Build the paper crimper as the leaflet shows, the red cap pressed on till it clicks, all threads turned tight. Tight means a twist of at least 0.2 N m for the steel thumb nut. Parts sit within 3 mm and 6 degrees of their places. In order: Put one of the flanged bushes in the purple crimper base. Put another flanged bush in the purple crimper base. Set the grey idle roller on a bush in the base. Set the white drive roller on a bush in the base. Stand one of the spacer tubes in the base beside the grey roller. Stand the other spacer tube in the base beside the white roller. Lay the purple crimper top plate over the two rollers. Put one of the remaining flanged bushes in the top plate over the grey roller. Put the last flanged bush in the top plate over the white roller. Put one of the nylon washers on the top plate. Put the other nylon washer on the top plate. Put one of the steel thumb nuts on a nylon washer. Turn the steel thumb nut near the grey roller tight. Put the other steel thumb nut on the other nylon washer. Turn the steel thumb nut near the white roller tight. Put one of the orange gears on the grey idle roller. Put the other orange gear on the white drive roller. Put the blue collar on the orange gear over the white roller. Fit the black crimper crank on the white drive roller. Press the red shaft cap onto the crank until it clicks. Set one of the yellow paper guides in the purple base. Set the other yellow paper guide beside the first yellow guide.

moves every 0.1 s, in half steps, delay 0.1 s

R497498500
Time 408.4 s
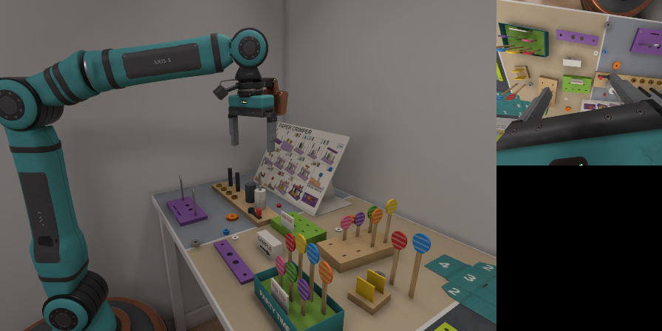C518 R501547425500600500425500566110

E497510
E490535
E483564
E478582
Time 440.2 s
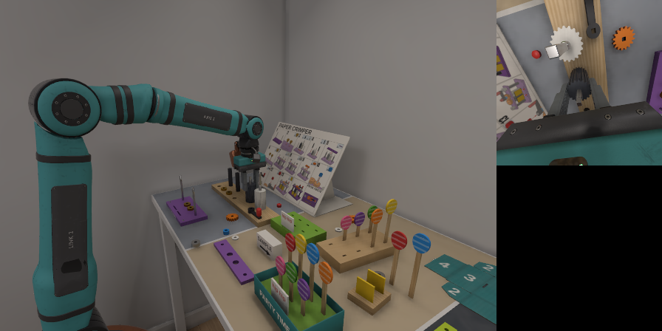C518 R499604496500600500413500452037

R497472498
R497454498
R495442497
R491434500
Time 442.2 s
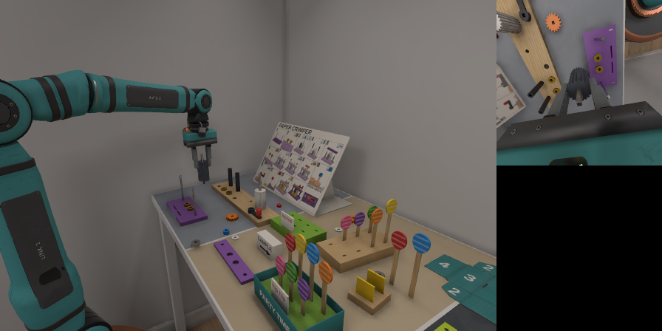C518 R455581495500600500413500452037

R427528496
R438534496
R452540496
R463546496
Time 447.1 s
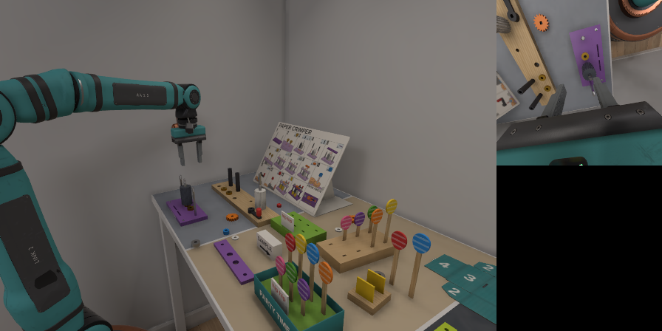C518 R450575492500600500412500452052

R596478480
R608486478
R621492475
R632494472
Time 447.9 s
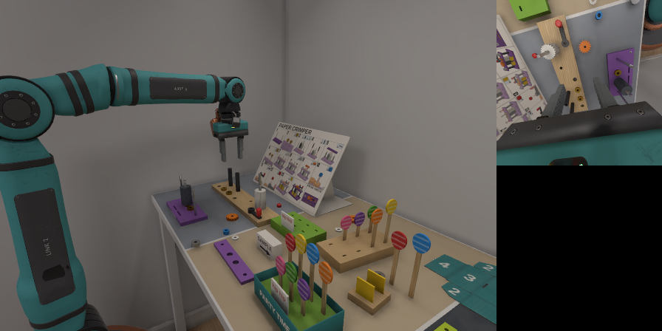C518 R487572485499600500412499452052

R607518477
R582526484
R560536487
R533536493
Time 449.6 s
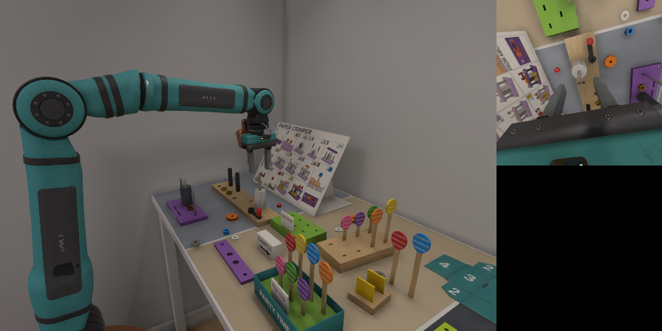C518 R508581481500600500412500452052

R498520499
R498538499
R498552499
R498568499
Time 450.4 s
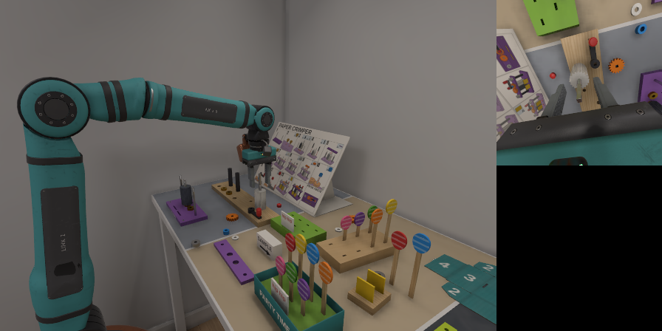C518 R508598481500600500412500452052

R498530499
R498516499
R498506499
hold
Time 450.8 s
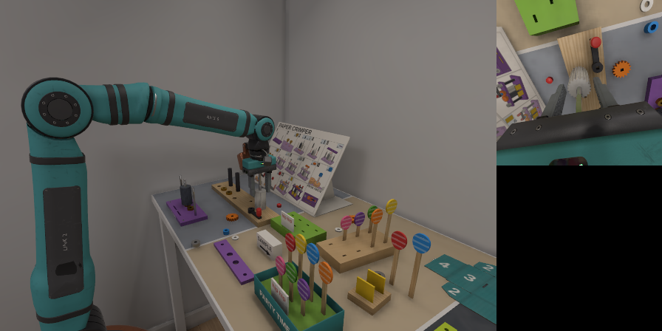C518 R508603481500600500412500452052

R498498499500500500478
hold
hold
hold
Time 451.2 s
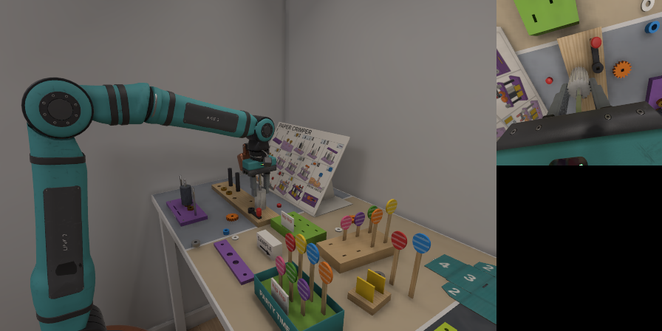C518 R508603481500600500412500452037

hold
R498496499500500500492
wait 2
R498486499
R498472499
R496454500
R494440499
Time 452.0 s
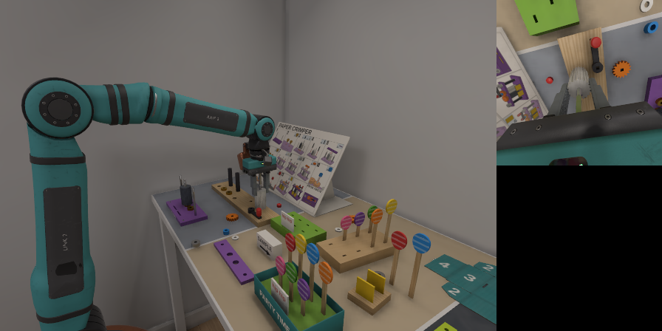C518 R508601481500600500412500452037

R488432500
R481430501
R472432501
R462438502
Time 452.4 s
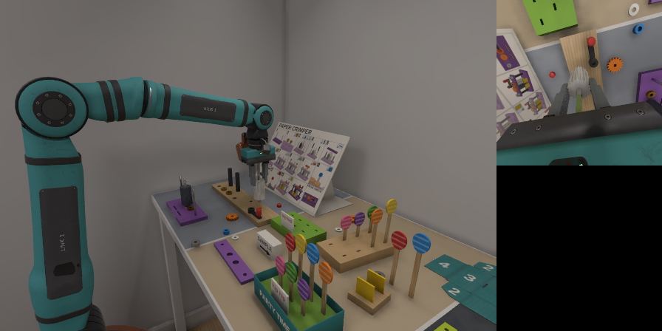C518 R506591481500600500412500452037

R453444502
R443452503
R434460504
R423466503
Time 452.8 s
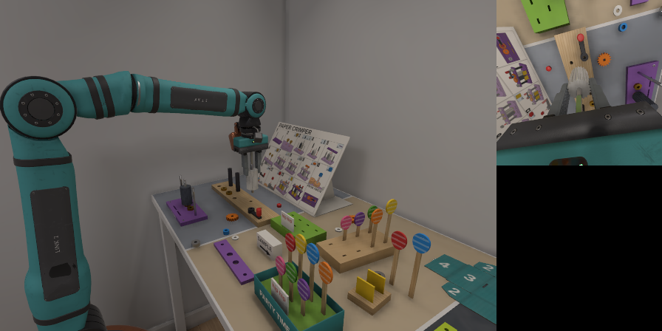C518 R500583481500600500412500452037

R413474504
R400478507
R389484507
R377490508
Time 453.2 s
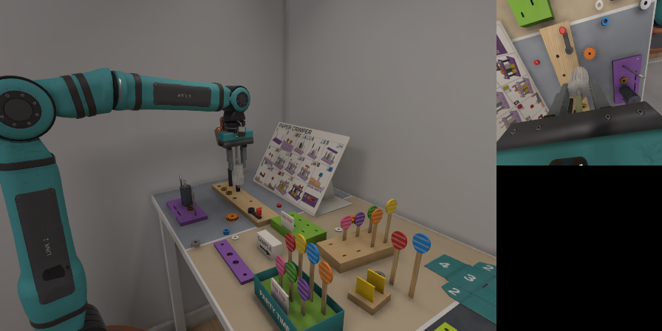C518 R486578482500600500412500452037

R377498508
R382504508
R391510506
R400516507
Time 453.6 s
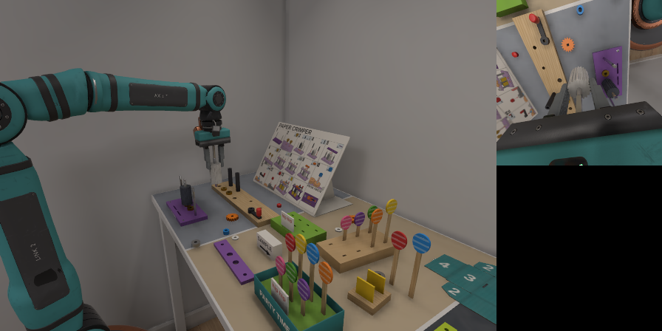C518 R467578484501600500413500452037

R411524503
R423530503
R437536502
R448544503
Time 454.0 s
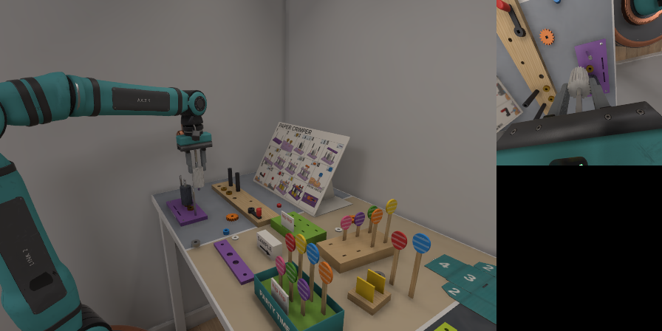C518 R450583485500600500412500452037

R461550501
R470552500
R482546499
R491536500
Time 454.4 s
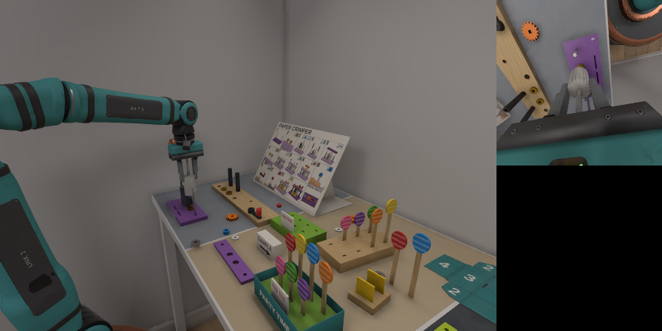C518 R444590485500600500412500452037

R496522500
R498510499
hold
R499500497
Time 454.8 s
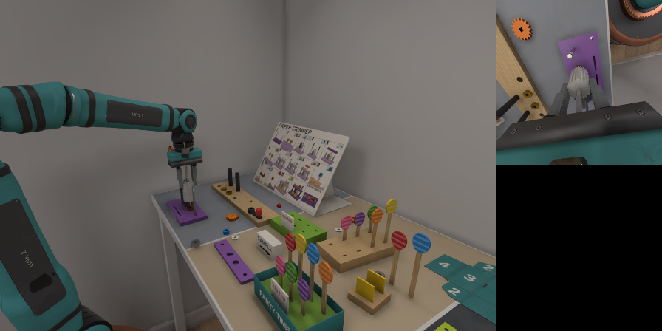C518 R443595485500600500412500452037

hold
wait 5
R501498498
hold
hold
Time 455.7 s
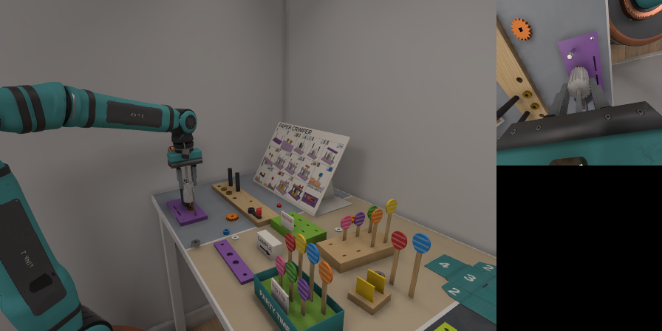C518 R443596485500600500412500452037

hold
R498506499
R499516497501500498500
R499524497
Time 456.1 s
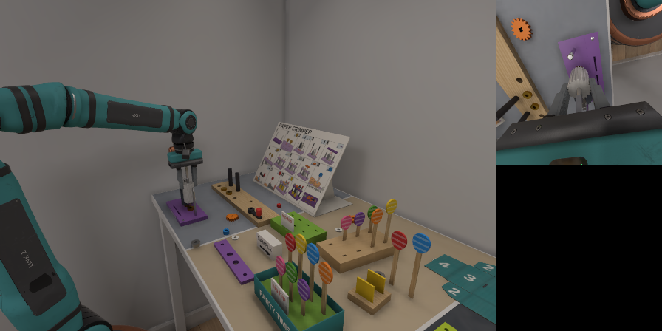C518 R444596485500600500412500452037

R499526497
R498524499
R498522499
R498514499
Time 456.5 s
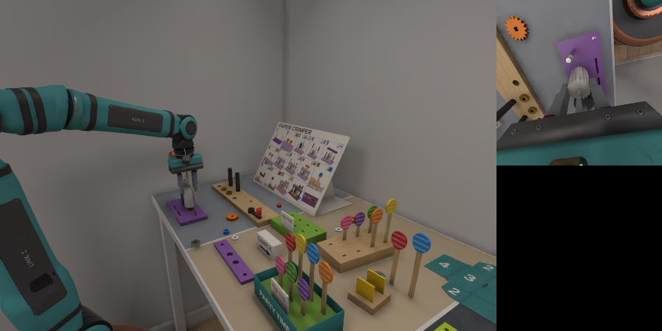C518 R443601485501600500412501452037

hold
hold
hold
R499500497502500501510
R499500497502500501508
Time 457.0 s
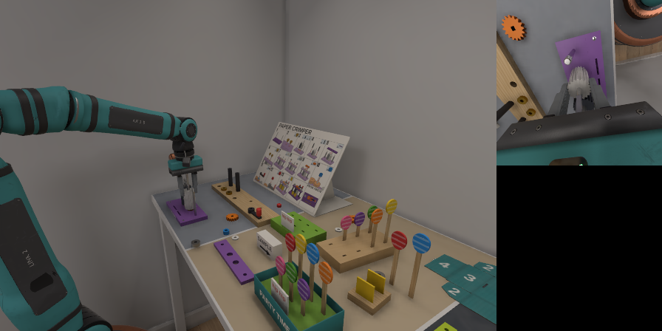C518 R443602485501600500412500452037

hold
hold
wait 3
R498484499
R498466499
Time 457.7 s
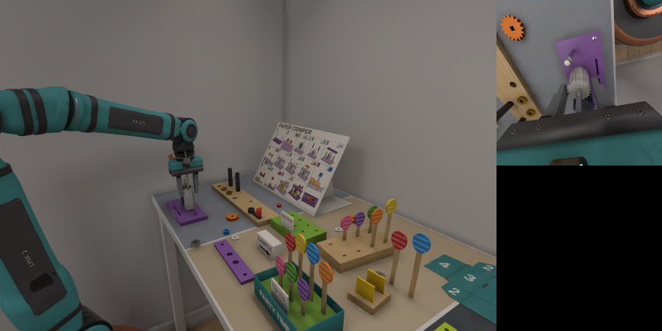C518 R443603485500600501412500452045

R498438499
R498418499
R500404500
R500402500
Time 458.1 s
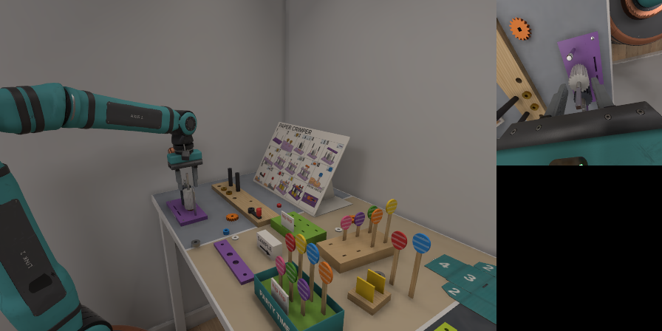C518 R443593485500600501412501452045

R504412505
R509426512
R520444529498502499500
R531458547498502499485
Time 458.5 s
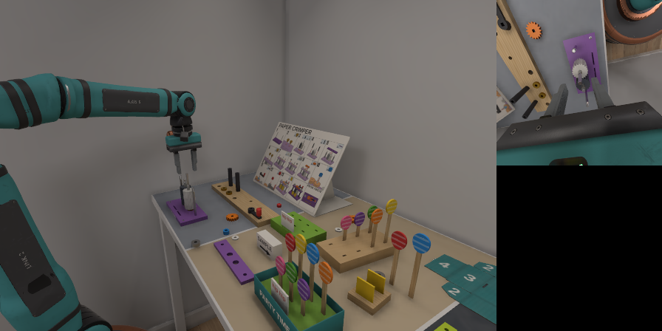C518 R444579486500600501412501452045

R545472568500504500500
R554480584500504500500
R565488599500504500500
R572494608500506500500
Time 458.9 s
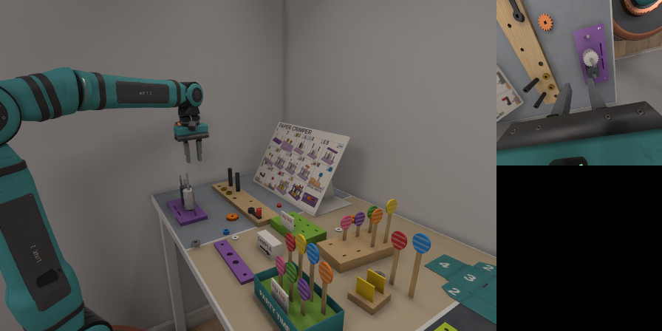C518 R452574498500600500411500453030

R575498611500506500500
R574502610500506500500
R569506604
R563512595501504498500
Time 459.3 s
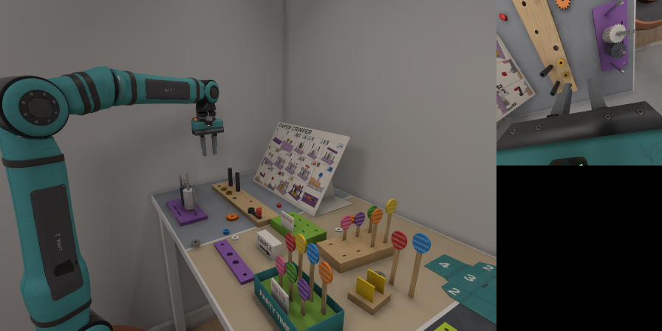C518 R464574516500600500410500456030

R556520582501504498500
R546526571
R539534558502504501500
R531540547
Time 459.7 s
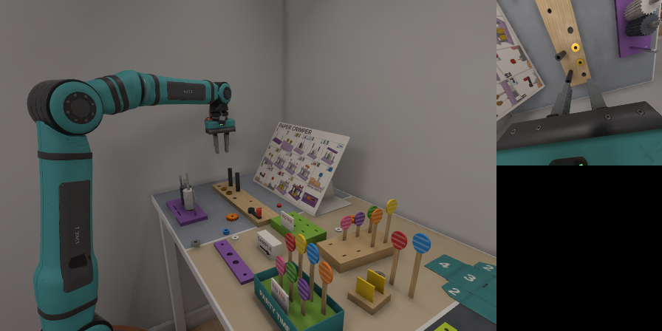C518 R473578530500600500409500458030

R524550533
R518556523
R510550513
R504540506
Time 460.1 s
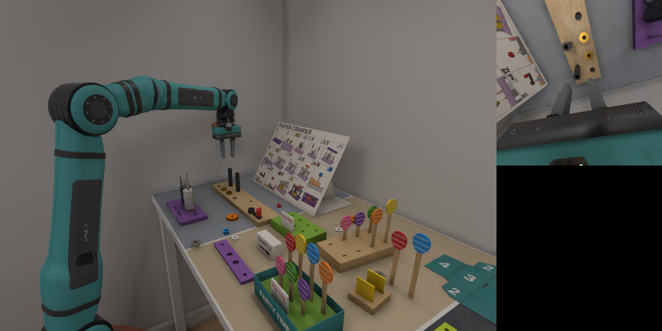C518 R477586536500600500409500459030

R500524500
hold
R499502497
hold
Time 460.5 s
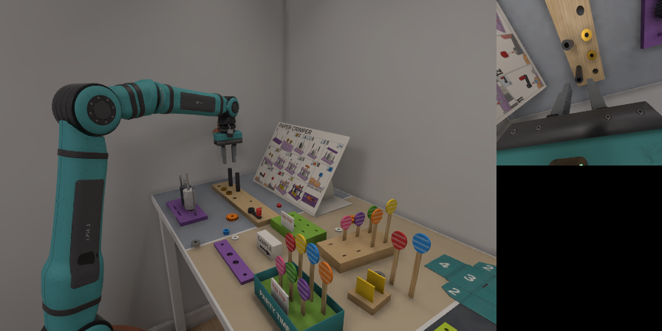C518 R478591537500600500409500459030

hold
R500510500
R500524500
R500542500
R499550497
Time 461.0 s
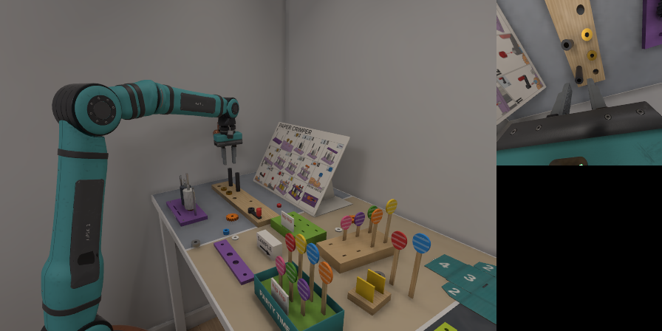C518 R478592537500600500409500459030

R499544497
R499534497
R499518497
R499508497
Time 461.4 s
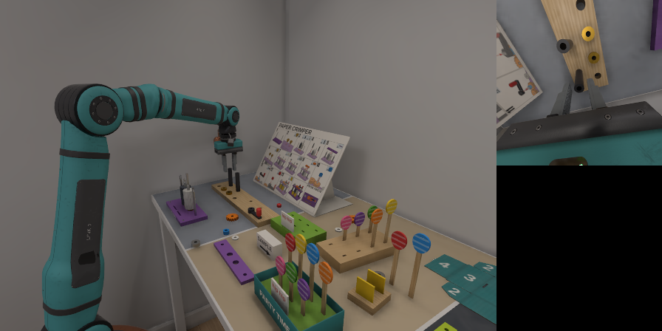C518 R478601537500600500409500459030

hold
R499498497500500500480
hold
hold
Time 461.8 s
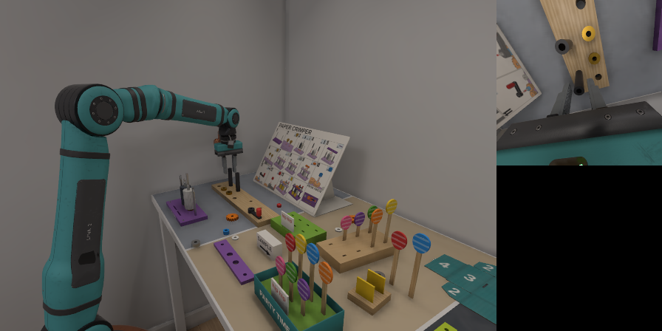C518 R478601537500600500409500459030

hold
hold
R500498500500500500493
hold
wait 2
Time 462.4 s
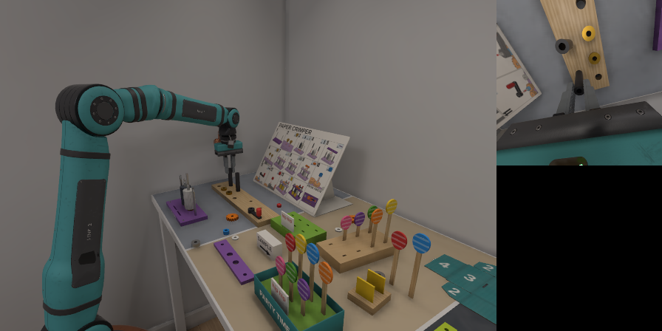C518 R478601537500600500409500459017

R499486497
R499474497
R499456497
R499442497
R497430497
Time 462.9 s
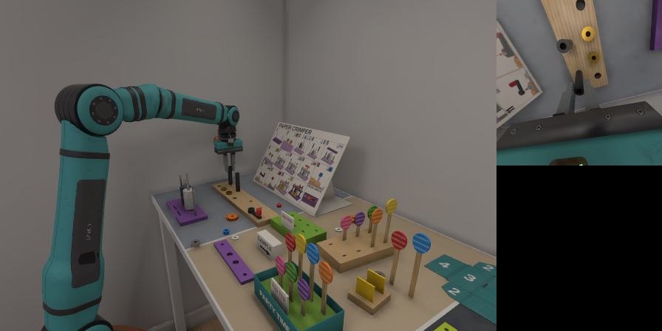C518 R478598537500600500409500459017

R494422495
R489420491
R483422488500498500500
R477428483500496500500
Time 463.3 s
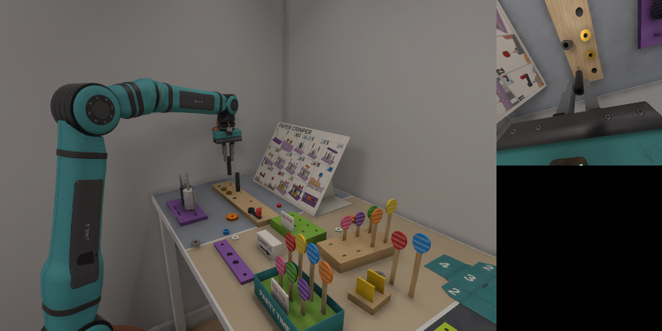C518 R477585536500600500409500459017

R471434481500494500500
R465440475
R461448471500494500500
R456456468
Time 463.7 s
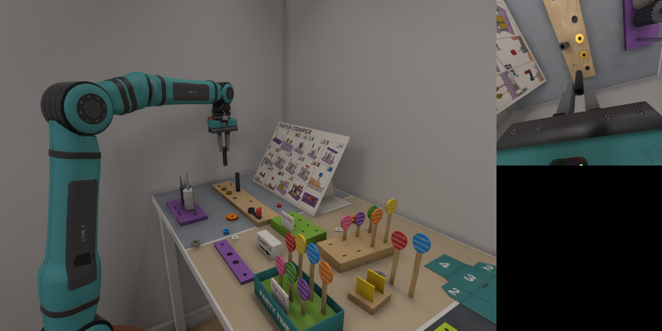C518 R472575533500600500410500457017

R450464465500494500500
R445470462500494500500
R438476458500492500500
R432482453500492500500
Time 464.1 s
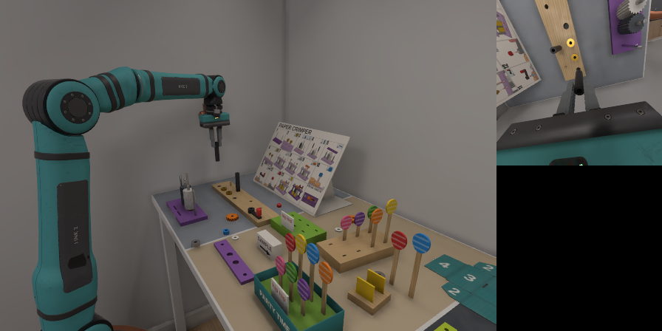C518 R465570528500600500411500454017

R423488448500492500500
R411494438500492500500
R400498430500490500500
R396502428500490500500
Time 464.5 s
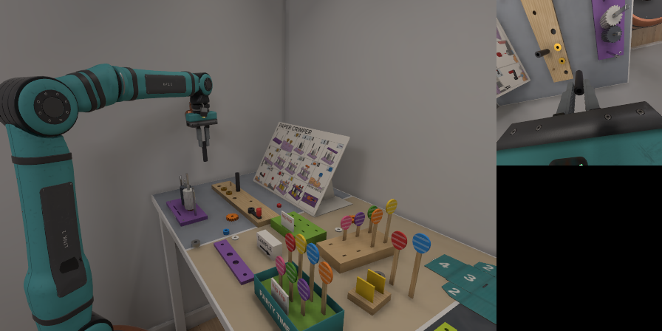C518 R453568520500600500413500450017

R403508433499490502500
R422516444
R440522457499496502500
R463524473
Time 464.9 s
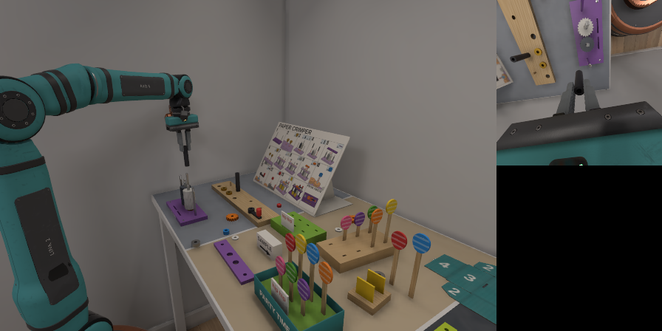C518 R436570509500600500416500445017

R478522483500498500500
R490516493
R496510495
hold
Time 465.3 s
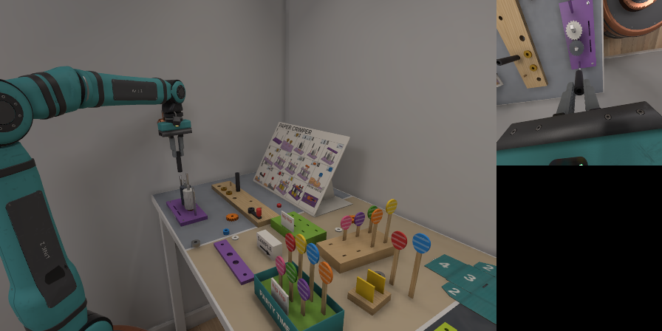C518 R432573506500600499417500444017

R499500497
hold
hold
hold
R499506497
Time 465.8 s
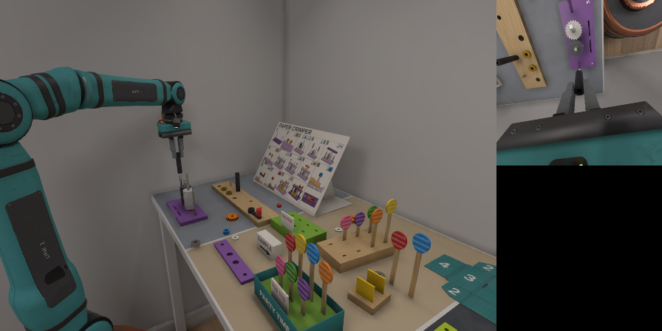C518 R432574506500600500417500444017

R499514497502500501500
R499522497
R499528497
R499536497
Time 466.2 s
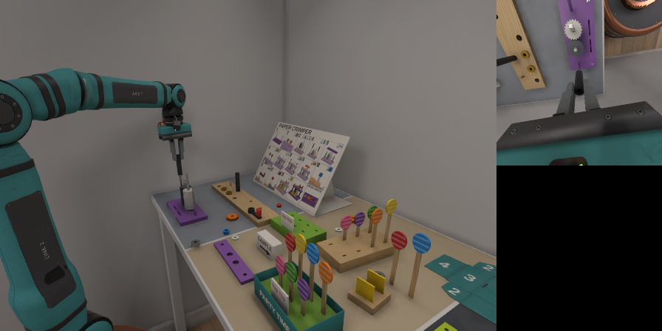C518 R432577506500600500417500444017

R499546497
R499560497
R498568499
R498574499
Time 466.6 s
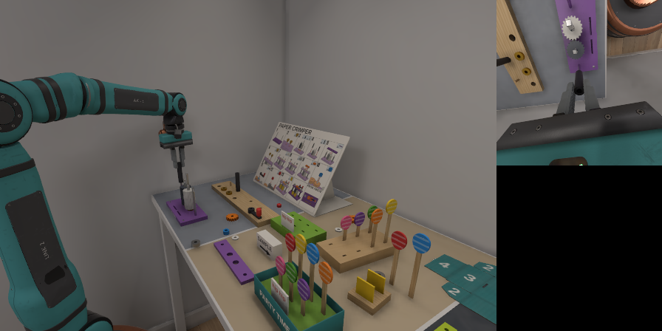C518 R432585506500600500417500444017

R498574499
R501568498
R501560498
R499546497
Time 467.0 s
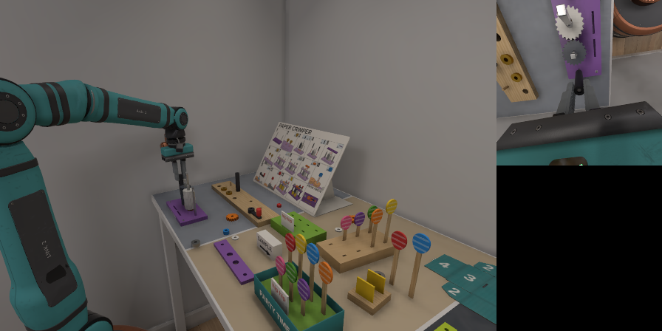C518 R432598506500600500417500444017

R499534497
hold
hold
hold
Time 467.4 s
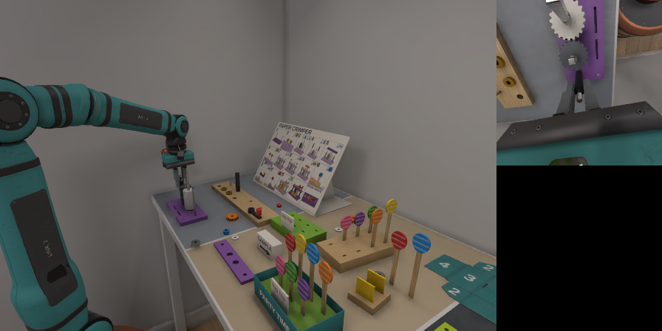C518 R432603506500600500417500444017

R498500499500500500510
R498500499499500502508
hold
hold
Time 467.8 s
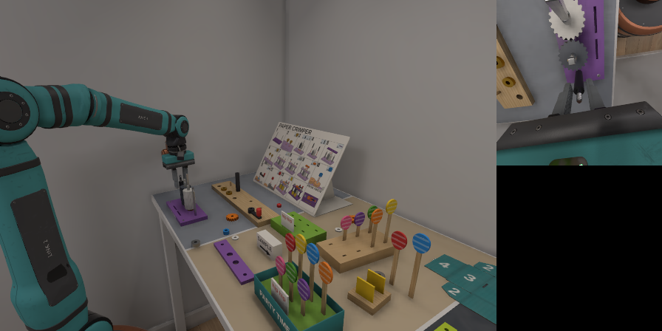C518 R432603506499600500417499444025

hold
hold
R499484497
R499466497
R499442497
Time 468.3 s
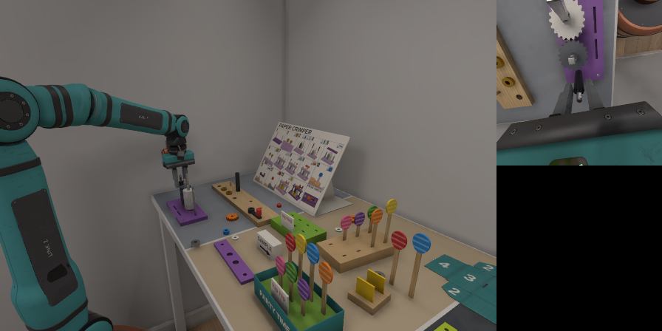C518 R432601506499600500417499444025

R501426498
R504424501501502498500
R511430502500506500500
R523444506500514500500
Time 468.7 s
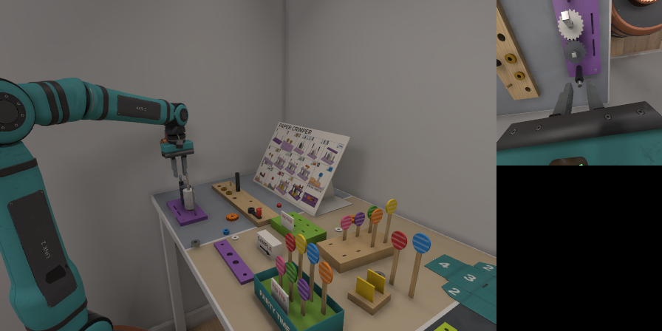C518 R432591506499600500417500445025

R539454509500522500500
R559466516500534500500
R575474518500544500505
R586484522500554500500
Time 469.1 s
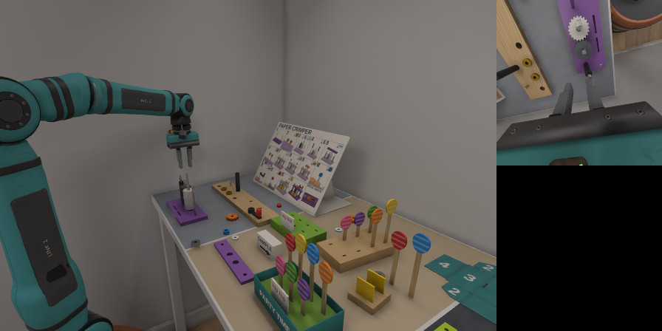C518 R439584508499600500410499457025

R590492524501560498500
R591496525501564498500
R591496525500566498500
R589498524500566498500
